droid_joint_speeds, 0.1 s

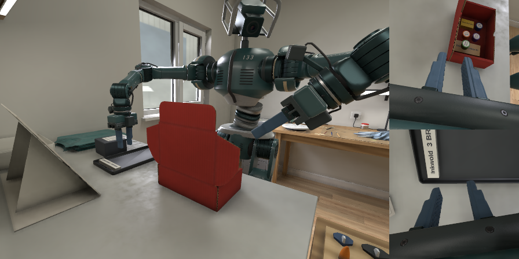R joints 90 46 -108 85 -88 72 -64, 512 -272 907, -1 1 -100, -97 -22 1, 38. L joints 92 60 -100 76 143 -73 -84, 513 266 1045, 0 -77 -64, -100 -2 2, 24. Torso joints 440. Base. Camera 894 382 1127, -77 -60 -22, -62 79 2

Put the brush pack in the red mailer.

[-0.07, -0.13, -0.06, -0.71, 0.25, -0.02, -0.11, 0.66, -0.03, 0.00, 0.00, 0.00, 0.00, 0.02, -0.02, 0.78, 0.013, 0.000, 0.000, 0.00]
